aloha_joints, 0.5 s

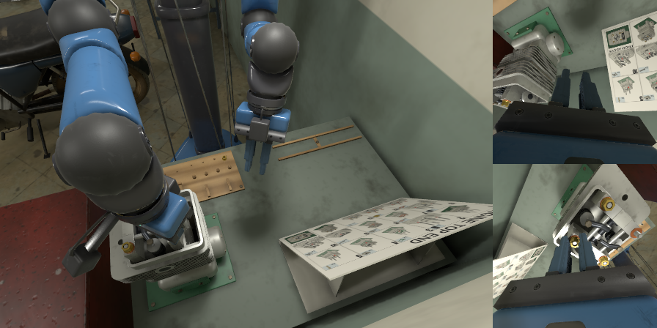R joints -18 46 58 0 -104 -131, 653 -32 304, 0 0 -100, -53 -85 0, 17. L joints -7 5 115 7 -95 -14, 528 137 276, 39 -16 -91, 39 92 0, 20. Torso joints 817. Base. Camera 803 72 714, -54 9 -84, 15 99 1
[-0.116, 0.087, 1.999, 0.118, -1.664, -0.246, 0.21, -0.310, 0.797, 1.021, 0.000, -1.822, -2.278, 0.18, 0.817, 0.000, 0.000, 0.000]

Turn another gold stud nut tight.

[-0.117, 0.086, 2.001, 0.118, -1.664, -0.245, 0.21, -0.309, 0.792, 1.032, 0.002, -1.829, -1.981, 0.08, 0.817, 0.000, 0.000, 0.000]
